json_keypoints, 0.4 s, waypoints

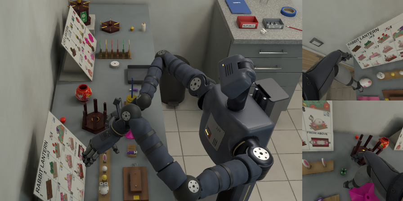R 454 -328 67, 26 24 -94, 67 -74 0, 80, tips 15 -1 125, 24 94 126, 6 94 125, -10 40 66, -21 39 59. L 610 20 342, 0 0 -100, -100 0 0, 96, tips 15 12 123, 21 -106 124, 4 -106 125, -13 -107 122, -28 -104 102. Base. Camera 804 872 1429, -30 -67 -68, -93 35 6
{"right": {"points": [422.6, -356.3, 179.3, 420.0, -290.8, 67.1, 487.3, -364.8, 66.9], "thumb": [15.1, -0.8, 124.5], "index": [24.1, 94.3, 125.6], "middle": [6.5, 94.1, 125.5], "ring": [-9.6, 40.0, 65.6], "little": [-21.4, 39.2, 59.3]}, "left": {"points": [610.3, 19.7, 461.9, 552.1, 19.7, 342.0, 668.1, 19.8, 341.9], "thumb": [15.0, 12.0, 123.1], "index": [21.1, -105.7, 124.2], "middle": [4.0, -106.2, 125.3], "ring": [-12.6, -106.9, 121.5], "little": [-28.1, -104.4, 102.2]}, "base": [0.0, 0.0, 0.000]}

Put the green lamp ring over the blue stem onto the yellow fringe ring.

{"right": {"points": [437.0, -343.5, 147.2, 443.7, -286.9, 35.4, 493.0, -341.1, 34.9], "thumb": [15.2, 13.7, 124.6], "index": [24.0, 79.7, 125.7], "middle": [6.5, 81.2, 125.5], "ring": [-9.7, 40.0, 65.7], "little": [-21.3, 38.8, 58.9]}, "left": {"points": [610.0, 19.6, 462.1, 552.0, 19.6, 342.1, 668.0, 19.7, 342.0]}}
